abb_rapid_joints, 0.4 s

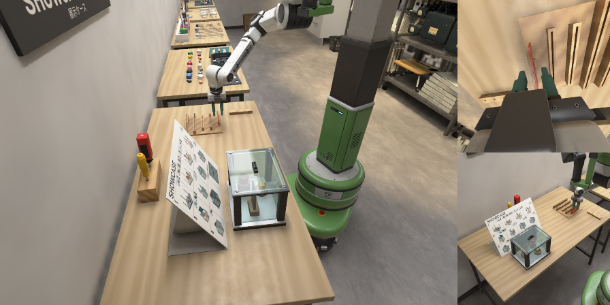R joints 107 78 -134 116 55 -59 -46, 537 -328 73, -1 0 -100, 94 -34 -1, 32. Torso joints 589. Base. Camera 1031 871 768, -33 -73 -60, -90 44 -4
MoveAbsJ [106.7,78.0,-134.1,115.9,55.3,-59.1,-45.9], vmax, fine, tool0;
g_MoveTo 32.3;
Set_torso [588.8];
Set_base [0.0,0.0,0.0];

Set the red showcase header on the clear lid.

MoveAbsJ [108.4,72.7,-133.3,112.4,53.0,-60.6,-48.7], vmax, fine, tool0;
